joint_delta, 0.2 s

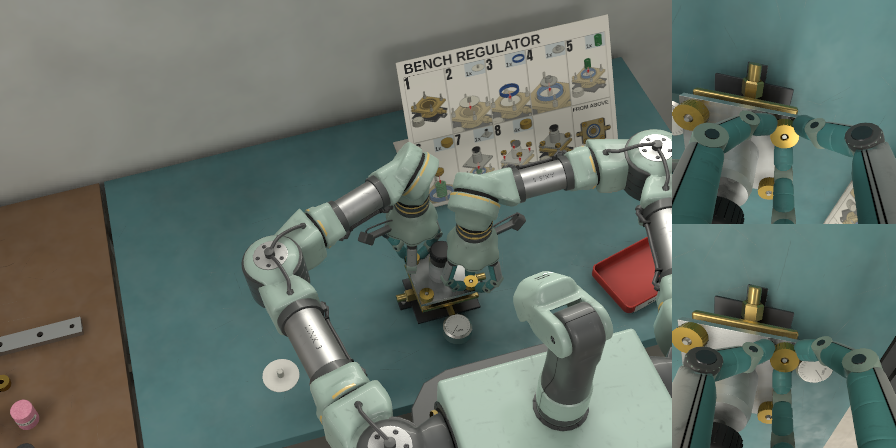R joints 93 21 -94 108 -121 104 72, 440 -41 82, 0 0 -100, -95 30 0, 19, tips 0 -18 145, 15 10 145, -15 6 145. L joints 87 17 -85 88 -131 115 76, 521 40 84, 0 0 -100, 74 67 0, 19, tips 0 18 145, 15 -7 145, -15 -9 145. Torso joints 298. Base. Camera -473 340 1523, 61 -10 -79, -26 -96 -7

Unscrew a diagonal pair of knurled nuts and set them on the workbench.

R534497459498545450178485t500504498i493495497m508498497 L467494555496429568797485t500496498i492502496m507505496 T499 B500500500
